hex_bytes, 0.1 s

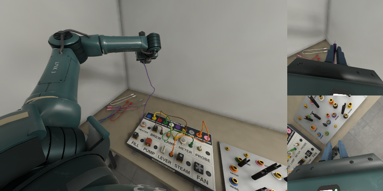R 381 350 9, 23 97 12, 44 1 -90, 22. L -5 156 623, -22 53 82, 96 -2 27, 11. Base. Head 40 34. Camera 537, 0 56 83, 100 0 0

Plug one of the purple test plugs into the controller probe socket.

800800800800800800CD89268847746E68098B7FFF800800800800800
